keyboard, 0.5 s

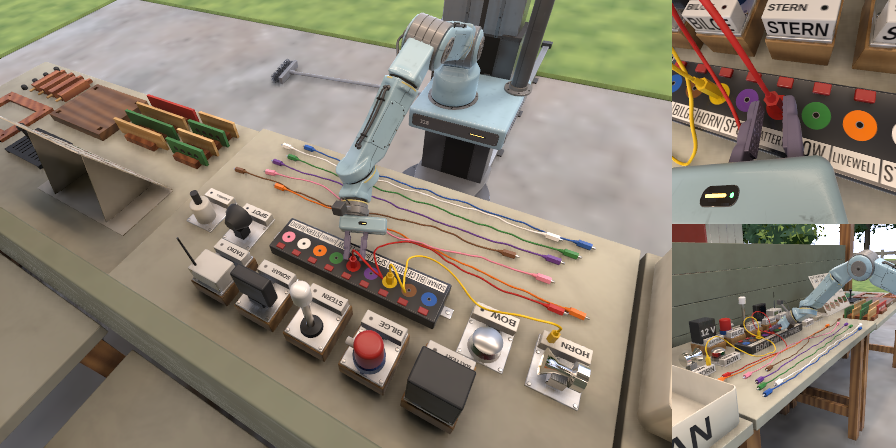R -33 709 489, -15 47 -87, -99 -2 16, 23. Camera 768, -7 77 63, 100 9 0

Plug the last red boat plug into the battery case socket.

> a23 r20 w24 i5 q10 j14 x1
